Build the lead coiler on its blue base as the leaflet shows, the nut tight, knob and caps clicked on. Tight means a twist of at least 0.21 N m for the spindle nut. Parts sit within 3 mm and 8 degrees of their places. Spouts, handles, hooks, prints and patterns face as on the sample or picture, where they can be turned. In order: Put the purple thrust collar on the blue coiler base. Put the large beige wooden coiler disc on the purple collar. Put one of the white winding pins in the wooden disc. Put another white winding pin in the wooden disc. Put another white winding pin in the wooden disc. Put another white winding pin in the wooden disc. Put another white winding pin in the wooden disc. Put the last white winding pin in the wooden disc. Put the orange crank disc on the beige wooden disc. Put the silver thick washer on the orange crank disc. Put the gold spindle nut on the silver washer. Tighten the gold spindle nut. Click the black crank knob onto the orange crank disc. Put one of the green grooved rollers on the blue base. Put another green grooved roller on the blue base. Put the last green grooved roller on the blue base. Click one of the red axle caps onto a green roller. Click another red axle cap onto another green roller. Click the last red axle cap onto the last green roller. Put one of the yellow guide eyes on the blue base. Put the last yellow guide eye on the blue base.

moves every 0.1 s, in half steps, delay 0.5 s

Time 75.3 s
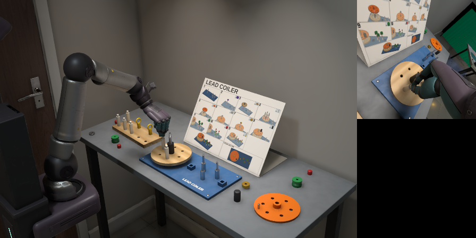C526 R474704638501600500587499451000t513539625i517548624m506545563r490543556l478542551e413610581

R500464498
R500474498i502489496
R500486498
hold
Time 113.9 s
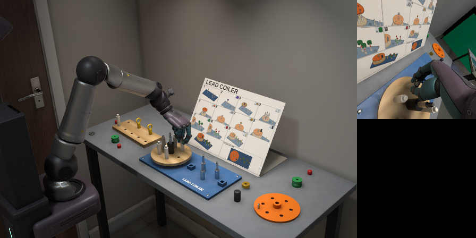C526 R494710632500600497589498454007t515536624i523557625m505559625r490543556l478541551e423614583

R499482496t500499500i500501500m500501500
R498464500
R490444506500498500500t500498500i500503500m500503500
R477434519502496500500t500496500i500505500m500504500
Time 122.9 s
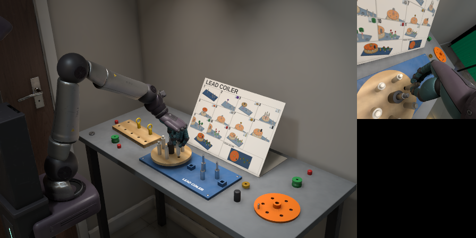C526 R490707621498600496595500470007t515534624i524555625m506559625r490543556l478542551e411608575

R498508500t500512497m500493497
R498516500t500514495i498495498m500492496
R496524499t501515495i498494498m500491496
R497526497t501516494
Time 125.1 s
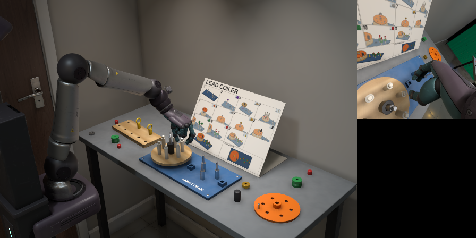C526 R501699612498600497592500460040t515519624i523573625m507574625r490541560l478539554e411608573

R596496403500508498500r500500502l500500502
R599498402500508498500l500500502
R599498402500508498500
R598502404500510498500
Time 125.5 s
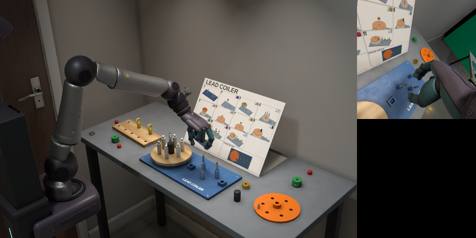C526 R515697598498600497589501455042t515518624i523575625m506575625r490541564l478539556e419610570

R596504403500510498500e575546470
R596510405500510498500
R596514403500510498500
R596520405500512498500
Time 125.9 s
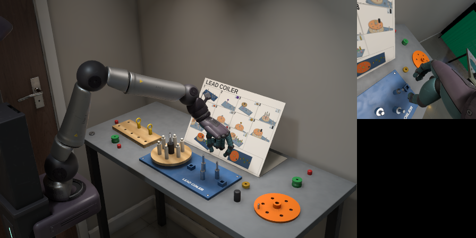C526 R532697583498600498587500451042t515518624i523575625m506575626r490541566l479539559e430615568

R594528407500514498500
R591540410500516498500
R583558419500518498500
R572572430500520498500
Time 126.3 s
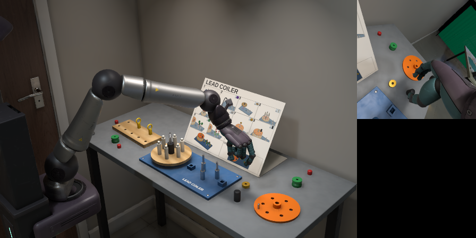C526 R549698567498600498584500446042t515518624i523575625m506575626r490541566l479539559e442623563

R548576452500518498500
R527566471501516496500
R509542488
hold
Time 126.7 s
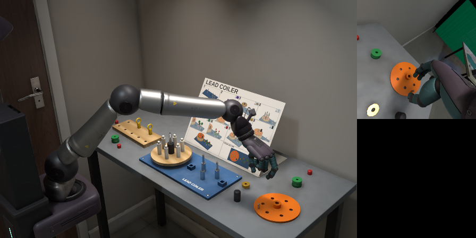C526 R567704550498600499579501438042t515518624i523575625m506575626r490541566l479539559e456637560

hold
hold
hold
hold
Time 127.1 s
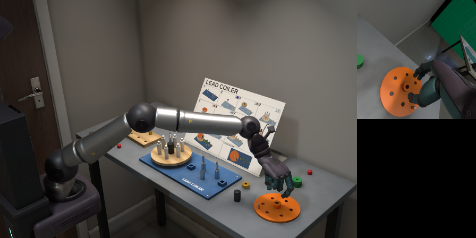C526 R573715544499600500573501432042t515518624i523575625m506575626r490541566l479539559e464648559

hold
R496496501
hold
hold
R498498501
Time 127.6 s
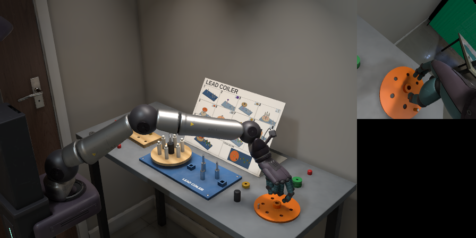C526 R574717544500600500572500431042t515518624i523575625m506575626r490541566l479539559e464648559

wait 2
R496518501
R496536501t500505500i500496500m500495499e506510493
R496550501
R498546501i500496500m500495500
R498530501t500504500i500496500m500496500
R498514501i500496500m500496500
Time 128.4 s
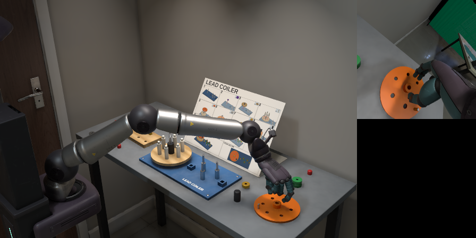C526 R574717544500600500572500431042t515518624i523575625m506575626r490541566l479539559e464648559

Rt500503500i500496500m500495500
Rt500504500i500496500m500496500
Ri500496500m500496500
Rt500504500i500496500m501500500
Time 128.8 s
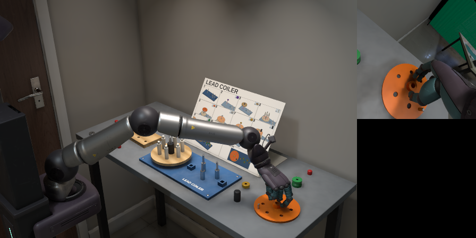C526 R573725544500600500572500431032t515523624i523570625m506569625r490541566l479539559e465650559

Rt500499500i500496500
Rt500504499i500499500m500498499
Rt501512497i500496499m499493498r500500497l500500498
Rt501515496i499495498l501500497
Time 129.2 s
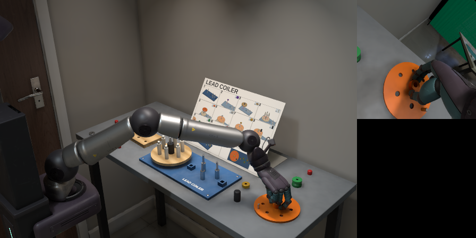C526 R573726544500600500572500431025t515526624i523566625m506565625r490541566l479539559e466651559

Rm500494498r500500497
Rt501514496i499494498m500493497r500500497l501501497
R496490499t501515496r500500497
R496474499500498500500i499493498l500501498
R496456501500490500500m500492497r500500497l500500498
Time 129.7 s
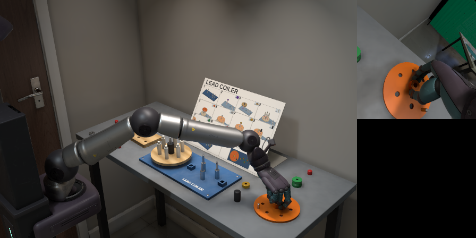C526 R573726544500600500572500431021t515528624i524564625m506564625r490541564l479539558e466651559

R492442506500478500500t501516495i499492498l500500498
R485434513500466500500t501518495m500491497r500501497l500501498
R474432523502458500500t502520494i499491497l500501498
R461432534502454499500m499490496r500501498
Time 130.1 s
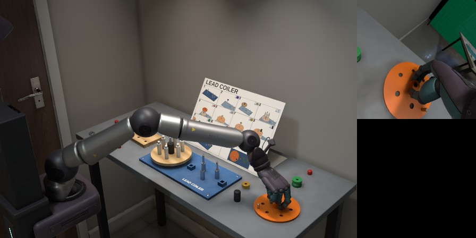C526 R573725544500600500572500431021t515528624i523564625m506564625r490541561l479540555e465650559

R448434547502452499500l500501499
R435438559500452500500r499501499
R424440571500452500500
R414444580500452500500
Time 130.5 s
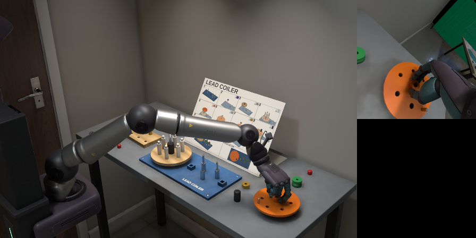C526 R572717545499600500580500441021t515529624i524564625m506564625r490541558l479541552e461643556

R405450589500454500500e420434483
R403456592500458500500
R400462596502460500500
R400466596502464500500
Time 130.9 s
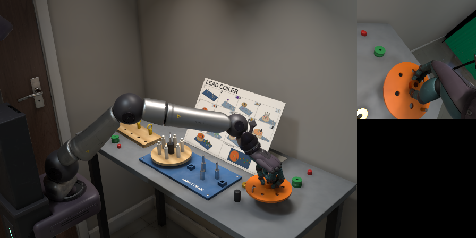C526 R562705554500600500595500468020t515529624i524564625m506564625r490542557l478542551e450631552

R398468595501466502500
R398472595500468502500
R398474595500470502500
R398478595500470500500
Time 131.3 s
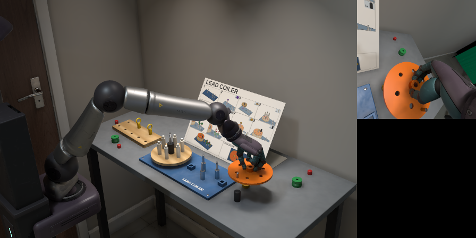C526 R549699567500600500599500490020t515529624i524564625m506564625r490542557l478542551e436620550

R398478595502472500500e431472515
R396478595502472500500e433476515
R396480595502472500500e435480516
R398480595500470500500
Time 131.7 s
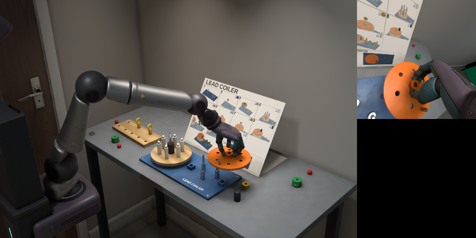C526 R532694583500600500600500509020t515529624i524564625m506564625r490542557l478542551e423613552

R398482595500468500500
R400484596500464502500
R400486594500460502500
R408490587500456502500
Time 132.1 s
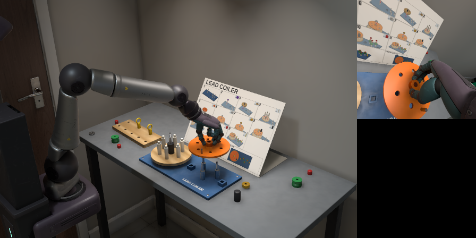C526 R515691599500600500597500526020t515529624i524564625m506564625r490542557l478542551e412608555

R419494576502454500500
R435498559502452500500
R453504542502452500500t501519494m500490496r500501499e510502482
R471510526502460500500
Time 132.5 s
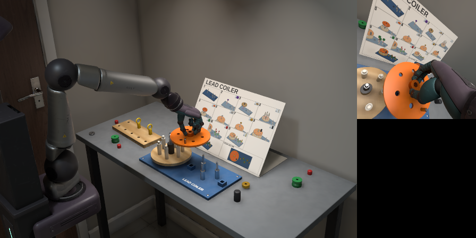C526 R498688615500600500590500543020t515529624i524564625m506564625r490542557l478542551e401606558

R485520513502472500500
R493522504502484500500
hold
hold
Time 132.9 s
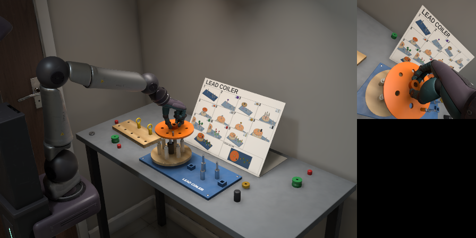C526 R484687628500600499573500568020t515529624i524564625m506564625r490542556l478542551e398605559

hold
hold
hold
R500498498
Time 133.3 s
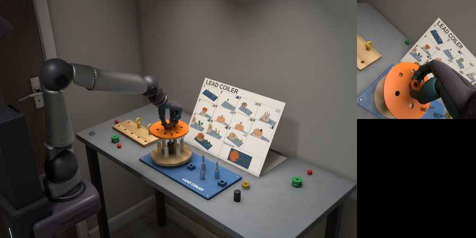C526 R482691630500600500564500577020t515529624i524564625m506564625r490543556l478542551e402606555

R501498494
hold
R501498496
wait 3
R499502498497500497500
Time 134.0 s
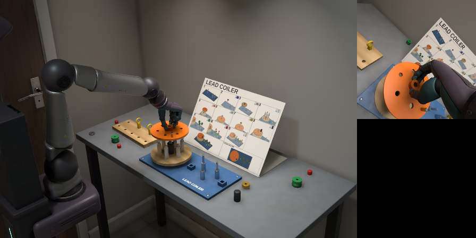C526 R482691629500600500564500577020t515529624i524564625m506564625r490543556l478542551e403606555

R499504498495498495500
R498512500
R498518500
R500528498
R500534498
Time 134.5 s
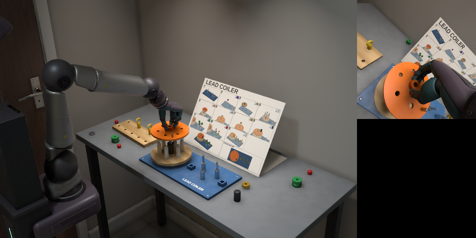C526 R482691629500600500564500577020t515529624i524564625m506564625r490543556l478542551e403606555

R499544498
R498548500
R498544500
R500534498
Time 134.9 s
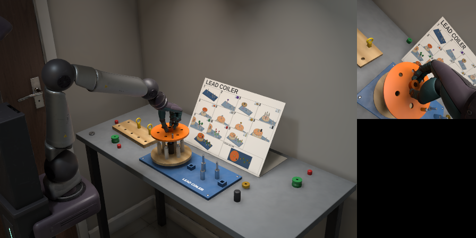C526 R482694629502600498563500578020t515529624i524564625m506564625r490543556l478542551e404606556

hold
R500506498500498498500t500519494i498490497m500490496
R499504496500494500500
R499504496500492500500
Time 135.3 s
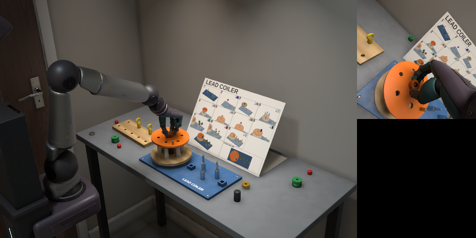C526 R482701629502600498563500578020t515529624i524564625m506564625r490543556l478542551e409607555

R499504496500492500500
R500504498500494500500
hold
hold
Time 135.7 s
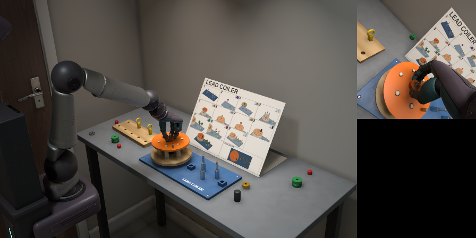C526 R482704630503600498562500578020t515529624i523563625m506564625r490543556l478542551e410608555

hold
R499502498
Rt500514496i499493498m500493498
R499500496t500505499i500498499m500498499
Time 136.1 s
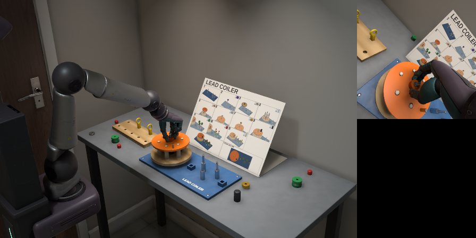C526 R482704630503600499559499580020t516529624i523564625m506564625r490543556l478542551e412608553

Rt500499500i500501500m500501500
Rt500497500i500503500m500503500
Rt500495500i500505500m500505500
Rt499493500i500507500m500507500r500498503l500498504
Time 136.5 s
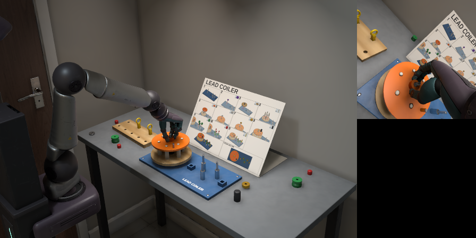C526 R482704630503600499559499580020t516529624i523564625m506564625r490543556l478542551e412608553

Rt499495500r501497504l500499503
Rr500499505l501498506
R500498500r500499503l501500503
R500492500l500500503
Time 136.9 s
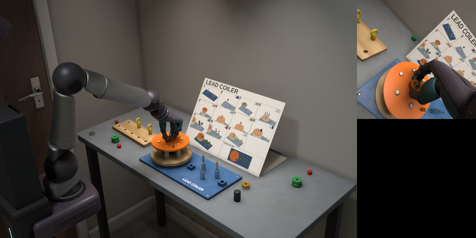C526 R482704629502600499559500581027t516526624i524567625m506567625r490543556l478542551e411608553

R500484500r500500502l500500502
R498478500t500501500r500500502
R499476498r500500502
R499482498r500500502l500500501
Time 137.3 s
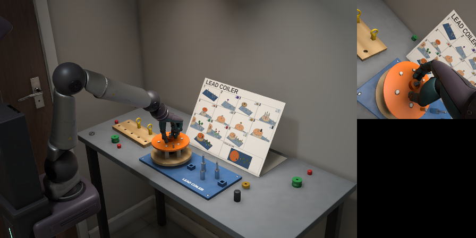C526 R482704629502600499559500581037t515521624i524573625m506573625r490541561l479540556e412608553

Rr500500502
Rr500500502
hold
Rl501499501
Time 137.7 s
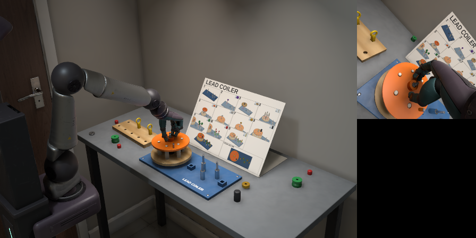C526 R482701629503600499559500581036t515521624i524573625m506573625r490540564l478540558e410608553

hold
Rt500499501i500501501m500499500
Rt500492501i499510502m499491496
Rt500480502i496521502m499479479
Rt500472499i494527499m499473460
Rt500474497i494523496m500481456
Rm500492474
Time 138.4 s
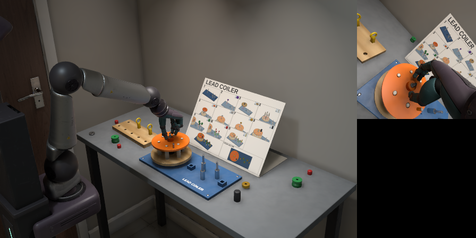C526 R482700629502600499559500581037t515521625i524574626m506572625r490540566l479539560e409608553

Ri497505498m501499489
Rm501500496
hold
hold
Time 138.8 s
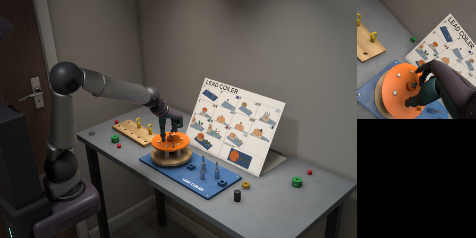C526 R482700629502600499559500581066t515492624i518602625m505544581r490540566l479539560e409608553

hold
R493494504500506500500t500515501i499484500
R481490512502514500500t500517499i499482498
R451490534502524500500t500516497i500485495
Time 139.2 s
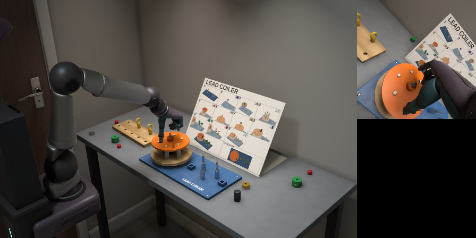C526 R482700629502600499559500581072t515488623i515605624m506543575r490540566l479539560e409608553

R422494554500528502500t500511491i501486484
R399502571500528502500t501512485i502489486
R388508577500526500500t501511486i501490489
R387512578502522500500t500504497i500501500
R387514580502520500500t500505497i501496498m500500498r500500499l500500499
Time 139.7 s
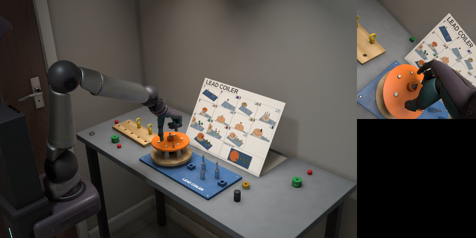C526 R480699631502600499564500577046t515504622i515587622m506543575r490540566l479539560e405606556

R387516580502518500500t500502498i500498499m500500499r500500501l500501500
R387518580502516500500t500501496i500498498r500500501l500501500
R387518580502514500500t501501498i500499500m500500501r500500501l500500501
R389520581502514500500t500503499i500496499m499500500r500500499l500500499e572512542
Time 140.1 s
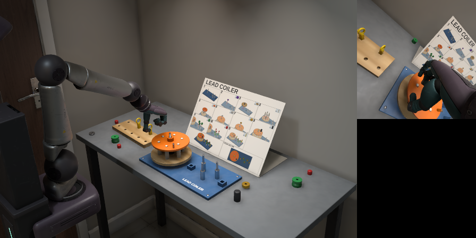C526 R460700645501600498576500565029t516516610i516577609m506543575r490540566l479539560e394605564

R389520581502514500500t500502500i500499500m500500501r500500499l500499500e581518560
R389522581502514500500t500503499i500497499m500500499l500500499
R387524578502516500500t500500501i499502501m500500501l501500500
R387526578502516500500i500502501
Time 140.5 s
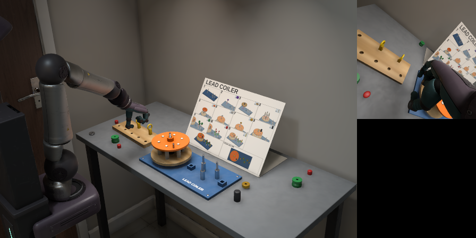C526 R441704658501600498581500559025t516519606i516573607m506543574r490540567l479539560e398605567

R387528578502516500500t500499501m500500501
R387530578502518500500i500501500e523550629
R388534577502518500500
R390538575502522500500
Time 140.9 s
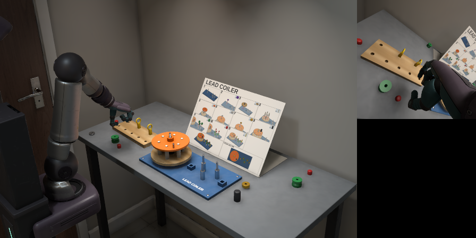C526 R422707671501600499586500552021t516522606i517572607m506543574r490540566l479539559e410608578

R395546572502526500500
R403554566502530500500
R427554549502530500500e464568602
R454546528500526500500
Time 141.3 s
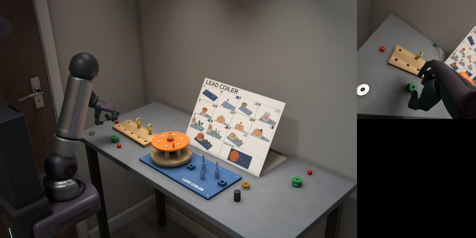C526 R403713685500600500591500542023t516521607i517573608m506543575r490540566l479539559e415616599

R479528512
hold
R498502500502502500500
hold
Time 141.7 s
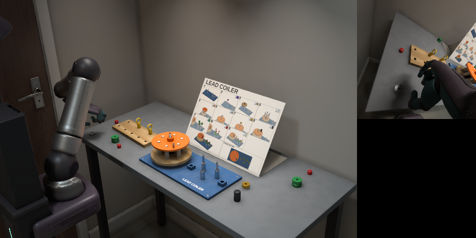C526 R388721695500600500596500527023t516521607i517573608m506543575r490540566l479539559e409627620

hold
hold
R501518496
R501536496
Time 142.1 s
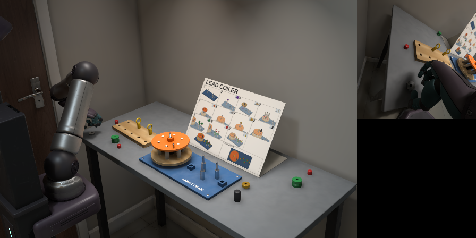C526 R386724696500600500598500522023t516521607i517573608m506543575r490540566l479539559e407631625

R501550496
R501546496500500502500
R501530496
hold
R500502498500500500500
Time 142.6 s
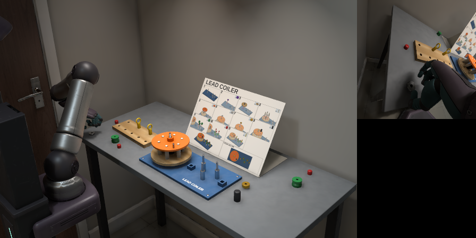C526 R387727696500600500598500522023t516521607i517573608m506543575r490540566l479539559e407632625

Rt501505500i500495501
hold
hold
Ri500495500
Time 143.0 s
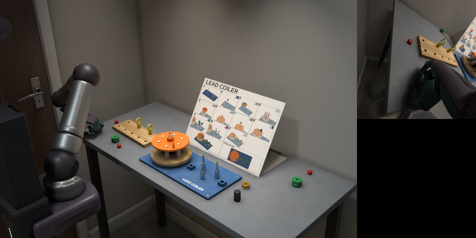C526 R387733696499600500598501522023t516521607i517573607m506543575r490540566l479539559e407634628

Ri501495500
Rt500502499
Rt500499499i500499500
Rt500501499i500498499m500500498r500500499l500500499
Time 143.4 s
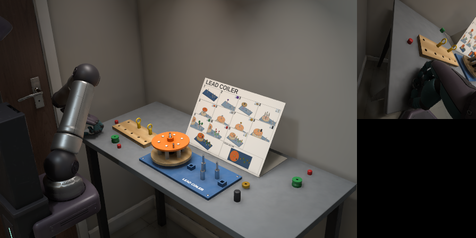C526 R387733696500600500598500522016t517525607i517569608m506543575r490540566l479539559e407634628

Rt500502499m500500497r500500497l500500497
Rt500504499i500496499m500500497
Rm500500497r500500497
Rm500500497r500500497l500500498
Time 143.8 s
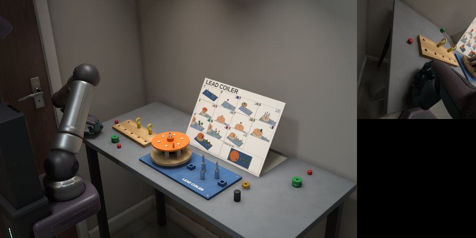C526 R387733696500600500598500522014t517526607i518566608m506543575r490540566l479539559e407634628

Rm500500497l500500498
Rm500500497r500500497l500501498
Rm500500497l500501498
R500496498
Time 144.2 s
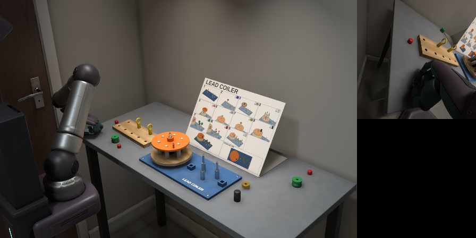C526 R387733696500600500598500522013t517527606i518565607m506543571r490540563l479539556e407634628

R500488498m500500497r500501499l500501498
R500482498
R500476498
R506472493500496500500i501495498m500501499r500501499
